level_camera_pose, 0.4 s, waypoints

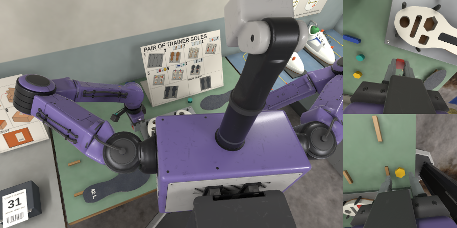R 328 917 565, -1 100 0, 47 1 -88, 48. L -111 887 608, -1 100 0, 51 1 -86, 23. Base. Camera 968, 4 79 61, 100 -5 0
R582729391499600500547501412048 L472722402499600500551501414023 B500500500

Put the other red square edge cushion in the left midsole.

R582731391499600500547500412048 L494724399500600500541500409000
